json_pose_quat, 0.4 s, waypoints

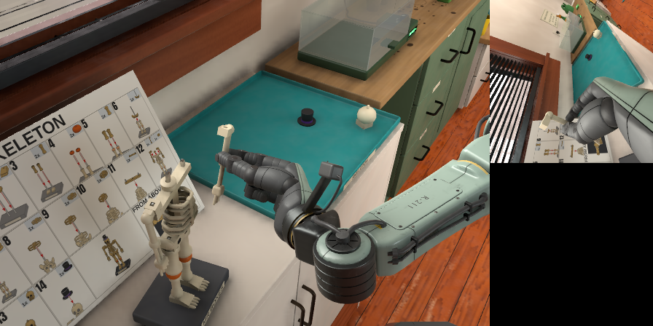R 480 208 221, 100 -1 9, 3 -90 -43, 0, tips 20 44 149, 22 68 150, 8 53 80, -13 50 70. Camera 165 718 694, 38 -68 -63, -87 -49 0
{"arm": {"position": [0.480, 0.208, 0.221], "rotation": [0.158, -0.656, 0.152, -0.722], "gripper": 0.000, "thumb": [0.020, 0.044, 0.149], "index": [0.022, 0.068, 0.150], "middle": [0.008, 0.053, 0.080], "ring": [-0.013, 0.050, 0.070]}}

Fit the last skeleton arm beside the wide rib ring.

{"arm": {"position": [0.475, 0.240, 0.229], "rotation": [0.081, -0.675, 0.043, -0.732], "thumb": [0.020, 0.050, 0.147], "index": [0.023, 0.062, 0.149], "middle": [0.008, 0.053, 0.079], "ring": [-0.013, 0.050, 0.071]}}
